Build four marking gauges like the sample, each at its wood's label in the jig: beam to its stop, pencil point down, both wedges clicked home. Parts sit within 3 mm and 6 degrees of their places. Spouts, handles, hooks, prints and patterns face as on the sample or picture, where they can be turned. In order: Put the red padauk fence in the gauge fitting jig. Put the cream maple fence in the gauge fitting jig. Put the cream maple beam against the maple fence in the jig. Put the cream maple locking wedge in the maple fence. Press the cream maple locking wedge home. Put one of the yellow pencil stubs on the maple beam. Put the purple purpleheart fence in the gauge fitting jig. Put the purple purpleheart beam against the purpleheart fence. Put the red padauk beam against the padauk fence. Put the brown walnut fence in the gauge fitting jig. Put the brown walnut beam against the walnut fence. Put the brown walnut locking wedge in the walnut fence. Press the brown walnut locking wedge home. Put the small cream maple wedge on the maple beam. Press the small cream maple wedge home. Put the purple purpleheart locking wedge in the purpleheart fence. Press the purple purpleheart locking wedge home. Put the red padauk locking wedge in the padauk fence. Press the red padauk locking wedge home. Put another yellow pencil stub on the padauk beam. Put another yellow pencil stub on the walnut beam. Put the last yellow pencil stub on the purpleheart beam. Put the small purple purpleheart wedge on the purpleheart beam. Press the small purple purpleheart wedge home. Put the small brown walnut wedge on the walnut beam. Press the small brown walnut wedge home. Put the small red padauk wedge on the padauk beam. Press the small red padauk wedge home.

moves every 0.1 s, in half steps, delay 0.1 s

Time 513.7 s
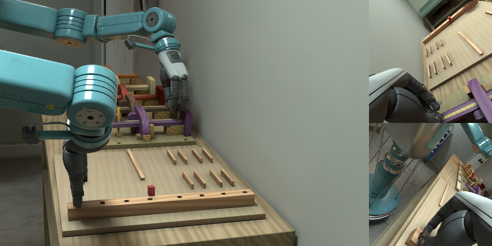C516 R465587449499600503472497596000t515536625i516560626m507543575e408523414 L499579571500600500446500584005t515463624i521443626m504443625e425540624

R500502500i501494498m500500497
Rt501507498m500500497
Rt500506498m500500497
Ri501494498m500500497
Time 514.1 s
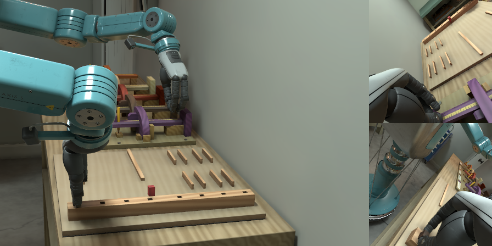C516 R465587449499600503472497596000t515537624i516559625m507543571e408523414 L499579571500600500446500584005t515463624i521443626m504443625e425540624

Rm500500497
hold
Rm500500497
R500492500 L496496506
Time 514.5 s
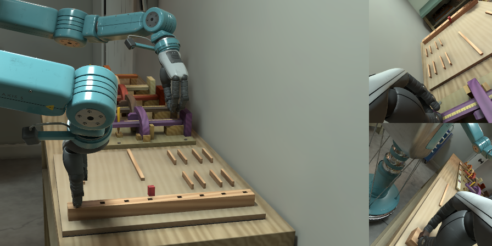C516 R465587449499600503472497596000t515536624i516559625m507543568e408523414 L499579571500600500446500584005t515463624i521443626m504443625e425540624

R500476500 L488488518497502497500
R500464504m500501498 L475480543491504495500
R497462514 L459476569486506493500
R496470536 L447476591481506491500
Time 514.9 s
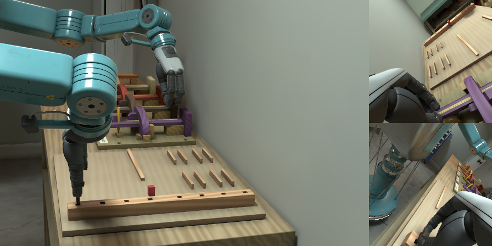C516 R464581450499600503472497596000t515536624i516559625m507544565e407523414 L494575579504600495448506585005t515463624i521443626m504443625e420543635

R495484565 L439474603478506490500
R493494592 L436474607478508490500e416522596
R492498610 L437474609480508489500
R491498619502498499500 L437472609478508490500
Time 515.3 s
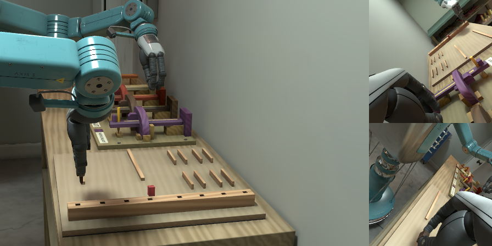C516 R463579468499600502472498596000t515536624i516559625m507545565e411523415 L482570600511597480454523586005t515463624i521443626m504443625e404548654

R490500621 L437474609478508490500
R488500622 L437474609476508490500
R490498621 L436474607476508490500
R490498621503498501500 L439474603478508490500
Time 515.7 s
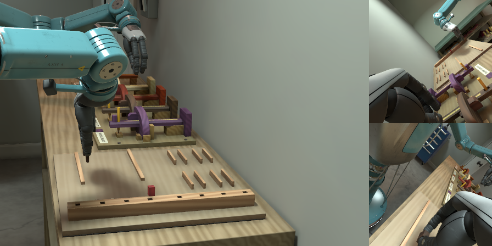C516 R461579493499600502471498596000t515536624i516559625m507545565e423524419 L469564621517592464461540583005t515463624i521443626m504443625e387551665

R490498621e582502546 L444476599479508491500
R490498621t501506498m500500499 L454480582482508494500
R492496620 L467486557488506496500e478490514
R490498621500498500500 L483494531493502499500
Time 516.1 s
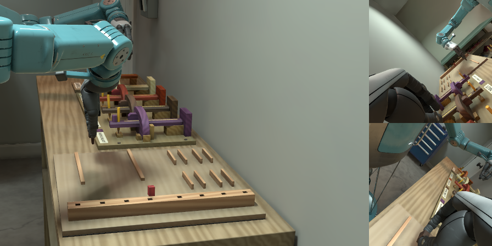C516 R459578518499600503470497595000t515536624i516559625m507545564e440524431 L459560638520585452467552579005t515463624i521443626m504443625e378550669

R490500621 L495498513
R490498621e575494592
R490498621502500499500e567490598 L500500500
R490498621e559492610
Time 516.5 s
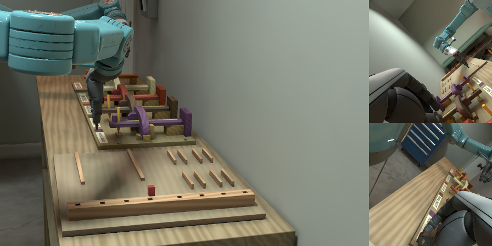C516 R457578544499600502469497595000t515536624i516559625m507545564e457523450 L458559639520585451467553578005t515463624i521443626m504443625e377549670

R490500621e549496612
R492498620e540496616
R492498620502498499500e530496618
R492498616e519498613
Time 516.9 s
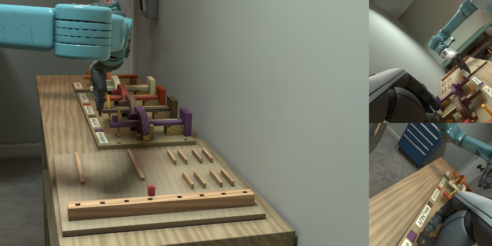C516 R454578569499600502468497595000t515536624i516559625m507545564e466522475 L458559639520585451467553578005t515463624i521443626m504443625e377549670

R492498610e509500611
R495500591e502502588
R498500562
R500500532
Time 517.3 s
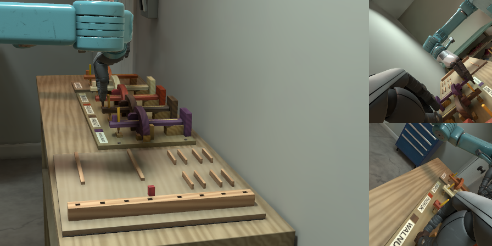C516 R453577588499600503467497595000t515536624i516559625m507545564e466523493 L458559639520585451467553578005t515463624i521443626m504443625e377549670

R501500513
hold
R502500499
hold
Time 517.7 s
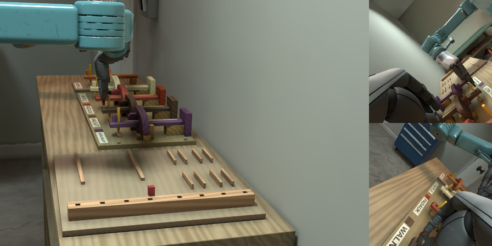C516 R453577590499600503468497595000t515536624i516559625m507545564e466523495 L458559639520585451467553578005t515463624i521443626m504443625e377549670

R502500499t502506499 L501502497
R508500503500504500500 L509506490504500500500
R516502506500508500500 L519512477510498502500
R513506505 L537524454516494508500
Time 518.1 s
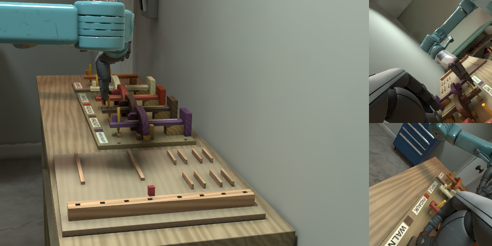C516 R454577590499600503470497595000t516536625i516559625m507545564e466523495 L460561637520587454467550580005t515463624i521443626m504443625e379550669

R505510502 L553536435524492512500
R500512500 L565546421530490514500
R500512500 L569548415532490515500
R500510500 L571550412532488515500
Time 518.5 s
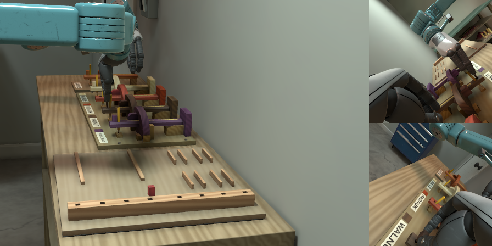C516 R455580591499600503471497596000t516536625i516559625m507545564e466524496 L472570623513595473457530585005t515463624i521443626m504443625e391550664

R502508499 L572550413530488516500
R502510499502500499500 L569548417528488516500
R502512499 L562544426528490514500e577480435
R502510499 L544534445522494510500e556480448
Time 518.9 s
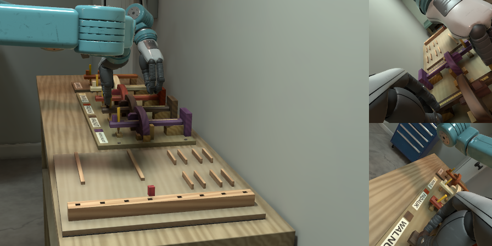C516 R455582590499600504471496596000t516536625i516559625m507545564e466525495 L486580606503600494449507586005t515463624i521443626m504443625e408547651

R502508499t500505498i500496499 L527520467513496505500
Rt500502500i500499500 L514510486505496502500
Rt500499500i500501500 L505504496
Rt500498500i500501500
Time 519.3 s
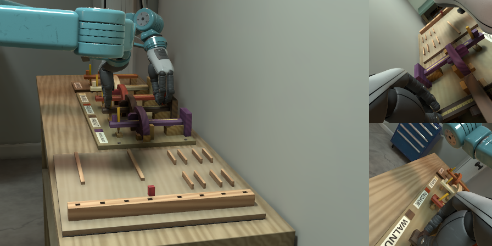C516 R455583590500600504471496596002t516536625i516560625m507545564e466526495 L490583602500600500446500584005t515463624i521443626m504443625e413545646

Rt500498500i500502500
Rt500497500i500502500
Rt500494500i500504500m500500502
Rm500498504
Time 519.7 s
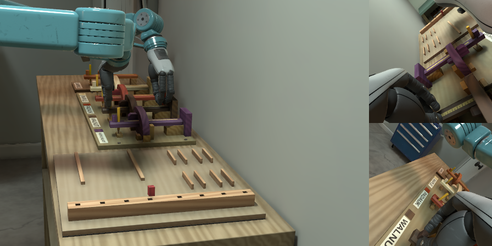C516 R456583590499600504471496596007t516532625i516563625m507545565e466526495 L490583602500600500446500584005t515463624i521443626m504443625e413545646

Rt499497500i499502500m500498505
Rm500498504
Rm500499503
hold
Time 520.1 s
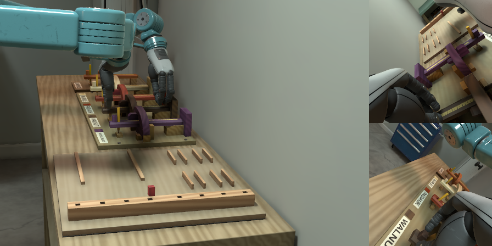C516 R456583590499600504471496596009t515529625i515565625m507542571e466526495 L490583602500600500447500584005t515463624i521443626m504443625e413545646

Rm500500502
hold
Rm499501502
hold
R500496500
R500486500m500501502 L500504500
R496480506 L500508500
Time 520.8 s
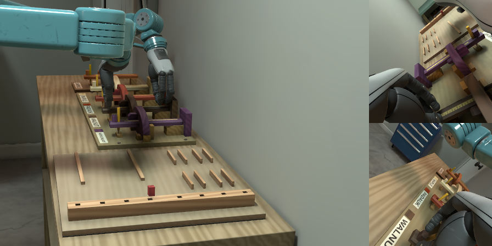C516 R456582590499600504471496596010t515529625i515565625m506543573e466526495 L490583602500600500447500584005t515463624i521443626m504443625e412546646

R491480515 L499512498
R488488522498498501500 L499510498
R490494522 L500508500
R492500516 L498508501
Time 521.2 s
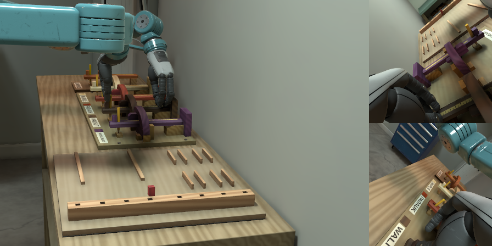C516 R453579594499600503470497595010t515529625i515565625m506543574e466524499 L490584602501600500447500585004t515463624i521443626m505444624e412546646

R497502508 L498508501m499498501
R499506503 L499510503
R500510500e500498500 L499512503
R501514497 L499516503m500497502
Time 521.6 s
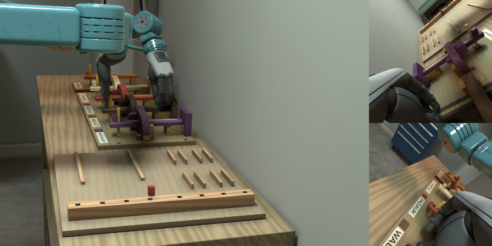C516 R453580595499600503470497595010t515529625i515565625m506543574e466524500 L489585602501600500447501585004t515463624i521443626m504445624e412547646

R503520497 L498520505
R503526497 L498524505
R503532497 L498530505m500496503
R503536497t500497500 L499532507t501501501
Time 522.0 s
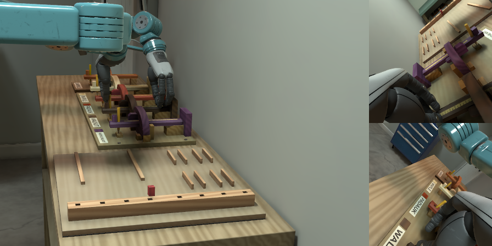C516 R453580595500600504470496595008t515531624i515565625m506543574e466524500 L489585601502600499447502585004t515463624i521443626m504444624e412547646

R503538497
R504538498 L499534507500500506500m500496504
Rt500495502 Lm500495504
R502530499t500494503 L499530507
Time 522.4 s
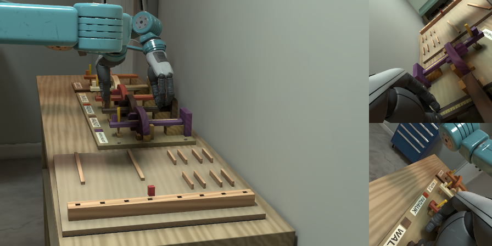C516 R453581594500600503470497595007t515532622i515565625m506543574e466525500 L490585601502600499447502585004t515463625i521443626m504445624e412547646

R503520501t500493503 L499526507t501502500
R502510504t500492503 L498518505m499494504
R502498504 L499512503m499494505
R501488502t500493502 L499504503
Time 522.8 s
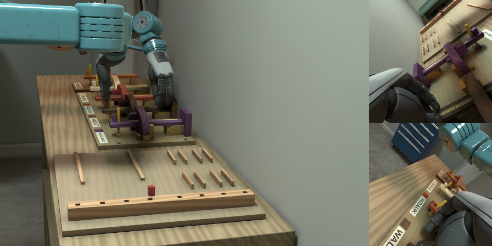C516 R453580595499600502470498595010t515528625i515565625m506543574e466524501 L490584602501600499447501585005t515463624i521443626m504445625e412547646

R502480499 L499498503m500493505
R502472499t500501500 L501490502t500499500
R501470502t500504499e499478498 L500480500
R501470502t500505499 L500476500m500498500
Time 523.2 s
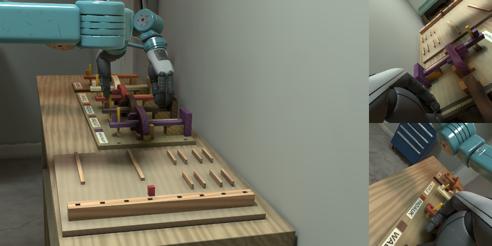C516 R453575595499600503470497595013t515526625i515565625m506543574e466522500 L490582602500600500447500585008t516463624i521443626m504438629e413545646

R500476500t500503499 L500480500m500503497
R500486500 L500488500m500505496
hold
R500500500
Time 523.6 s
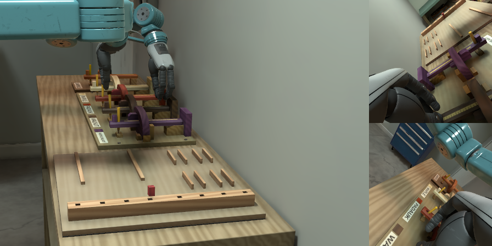C516 R453571595499600503470497595010t515529625i515565625m506543574e466519500 L489579602500600500447500585005t516463624i521443626m504443626e413544646

hold
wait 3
R504502488
R509502470
R519504442
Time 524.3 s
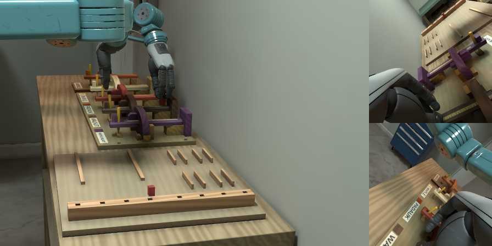C516 R453571593499600503470497595010t515529625i515565625m506543574e466520497 L489579602500600500447500585005t516463624i521443626m504443625e413544646

R526506418
R532506400e500506400
R534506390t500499500i500502500e493504395
R535506388e485508396
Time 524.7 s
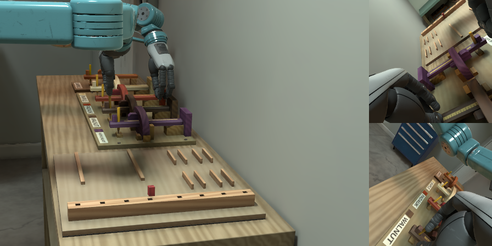C516 R459572576499600504470496595010t515529625i515565625m506543574e466521478 L489579602500600500447500585005t516463624i521443626m504443625e413544646

R535508386t500499500i500501500e477512397
R535508388e469510400
R535508388e464510409
R537506387e459510413
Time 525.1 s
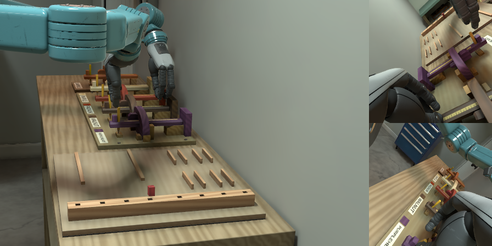C516 R466574552499600504470496595012t515528625i515566625m506543574e460523456 L489579602500600500447500585005t516463624i521443626m504443625e413544646

R535506388e455508419
R535506388e455506430
R535506388e454504437
R535508388e455504445
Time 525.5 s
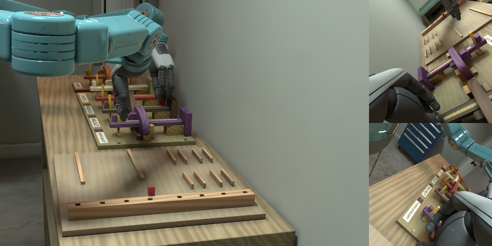C516 R474575529499600504470496595012t515528625i515566625m506543574e450525441 L489579602500600500447500585005t516463624i521443626m504443625e413544646

R537508387e456502451
R537508387e459500459
R535506388
R535506388
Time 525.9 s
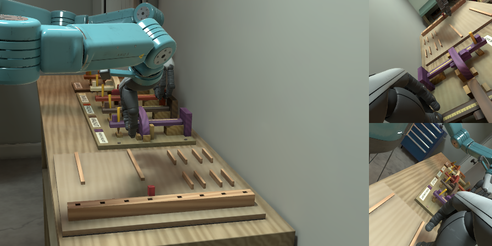C516 R481576505499600504470496595012t515528625i515566625m506543574e441525431 L489579602500600500447500585005t516463624i521443626m504443625e413544646

R535508388498498501500
R537506387
R535506388
R534506395
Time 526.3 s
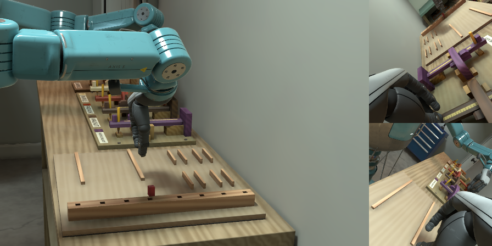C516 R489578481499600504470496595012t515528625i515566625m506543574e437526428 L489579602500600500447500585005t516463624i521443626m504443625e413544646

R531508407
R522512432
R515514457
R508508482
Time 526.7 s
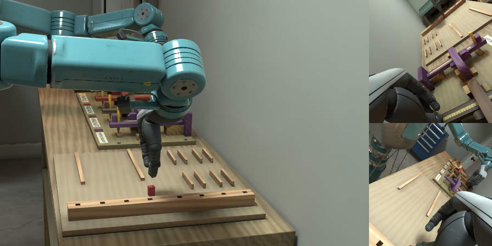C516 R494580464499600504470496595012t515528625i515566625m506543574e437527428 L489579602500600500447500585005t516463624i521443626m504443625e413544646

hold
hold
hold
hold
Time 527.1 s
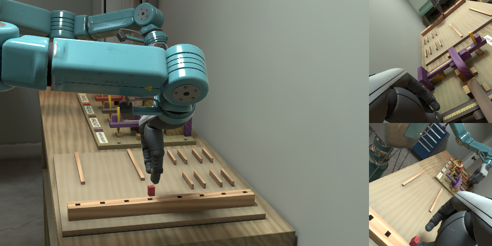C516 R495580463499600503469497595012t515528625i515566625m506543574e438527428 L489579602500600500447500585005t516463624i521443626m504443625e413544646

hold
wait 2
R500506500500498500500
R498514501502496499500e503494501
R498526501e505500502
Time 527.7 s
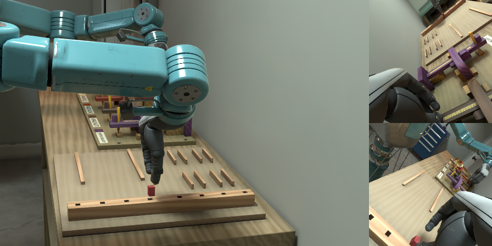C516 R494582463499600503468496595012t515528625i515566625m506543574e438526429 L489579602500600500447500585005t516463624i521443626m504443625e413544646

R500530500
R500528500
R502518499
R500510500
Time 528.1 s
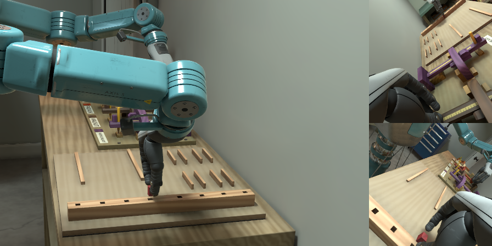C516 R494587463499600504468496595012t515528625i515566625m506543574e438528429 L489579602500600500447500585005t516463624i521443626m504443625e413544646

hold
hold
Rt500503500i500498500
Rt500506500i500495500
hold
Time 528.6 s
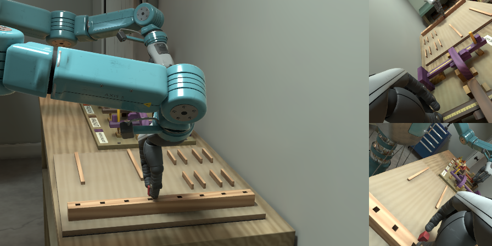C516 R494587463499600504468496595009t515530625i515564625m506543574e438528429 L489579602500600500447500585005t516463624i521443626m504443625e413544646

Rt500505500i500495500
Rt500505500i501495500
Rt500505500i501495500
Rt500501500i500498500
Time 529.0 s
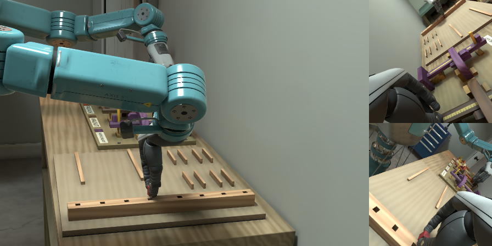C516 R494587463499600504468496595001t515535625i516559626m506543574e438528429 L489579602500600500447500585005t516463624i521443626m504443625e413544646

Rt500504498i500496498m500500499
Rt501507497i501493497m500500497
Ri501494498
Ri501494498m500500497
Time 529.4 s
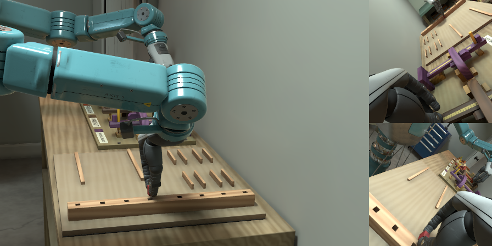C516 R494587463499600504468496595000t515536624i516558625m506543572e438528429 L489579602500600500447500585005t516463624i521443626m504443625e413544646

Rm500500497
Ri501493498m500500497
Rm500500497
R499492507 L497496508499502498500
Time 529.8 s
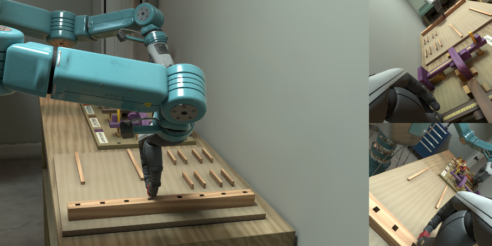C516 R494587463499600504468496595000t516536624i516558625m506544569e438528429 L489579602500600500447500585005t516463624i521443626m504443625e413544646

R495478519m500500497 L489488520497502497500
R486452545 L475480543491502495500
R476426573 L459476569486504493500
R468418594m500501498 L446476590483506490500
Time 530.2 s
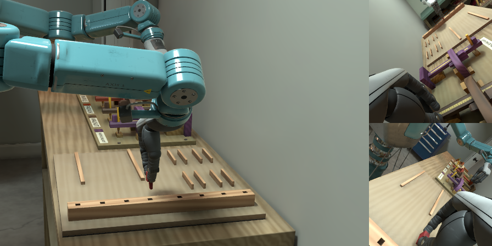C516 R492578471499600504468496595000t516535624i516558625m506544566e437526428 L485576610503600494448507585005t516463624i521443626m504443625e407545653

R465426608 L438474602480508489500e421506565
R463448613 L436474607478508490500e419502560
R462474616 L436472607478508490500
R463492615501502502500e527494523 L436474607478508490500
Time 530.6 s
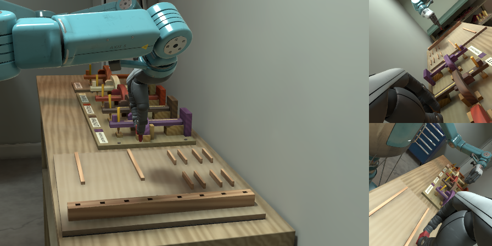C516 R484567494499600503468497595001t516536624i516558625m506545564e439524430 L472570631511597479454524586005t516463624i521443626m504443625e391546665

R463498615e535492531 L436474607478508490500
R463500615 L437474609478508490500
R462502616 L439474608478508490500
R463500615 L441474603479506491500
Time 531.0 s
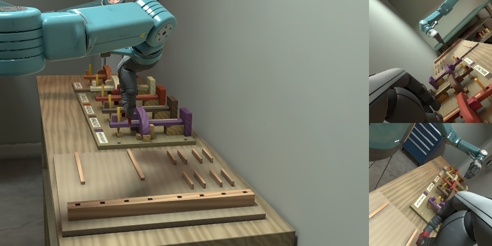C516 R477567519499600503469497595001t516536624i516558625m506545564e447523437 L459564653517591463462541583005t516463624i521443626m504443625e380545671

R463500613e546494559 L442476596480506493500
R463500613e547490567 L453482578484506494500
R463500615e547490576 L468488554490504496500
R463500615500502500500e544492586 L484494530495502498500
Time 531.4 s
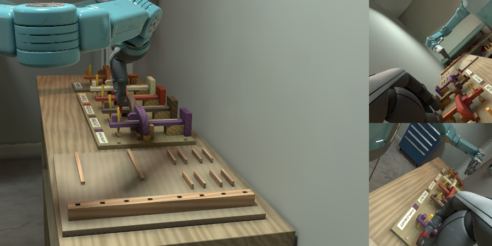C516 R469567542499600503469497595001t516536624i516558625m506545564e457521452 L449560669521585452467552579005t516463624i521443626m504443625e379542672

R463498613e539490588 L494496511498502501500
R461500614e534488596
R463502615e528490599
R463500615e521486606
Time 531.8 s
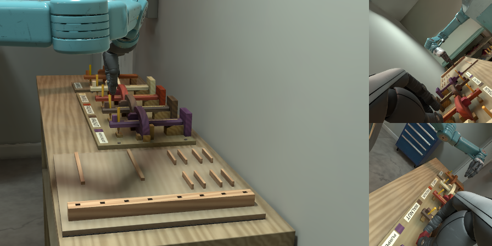C516 R461567566499600503469497595001t516536624i516558625m506545564e465519472 L449559670520585451468553578005t516463624i521443626m504443625e380541672

R463500613
R463498615502502499500
R463500615
R463504615e487496609
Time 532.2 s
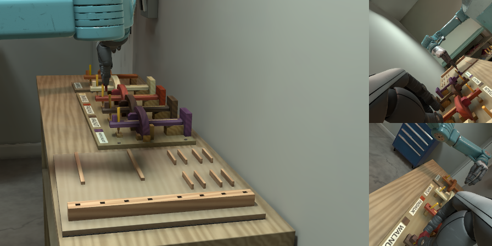C516 R453567590498600502470497595001t516536624i516558625m506545564e466517495 L449559670520585451468553579005t516463624i521443626m504443625e380541672

R463510615e478498613
R464522610
R467542603
R475548584e466550579
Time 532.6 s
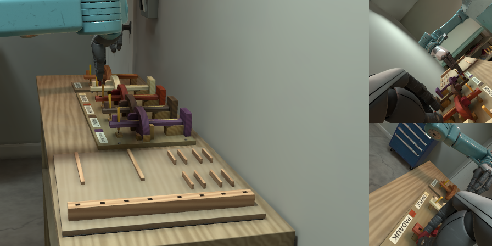C516 R445571613498600502470497595001t516536624i516558625m506545564e460520518 L449559670520585451468553579005t516463624i521443626m504443625e380541672

R483542557e473544555
R493526531502502499500
R498510512
hold
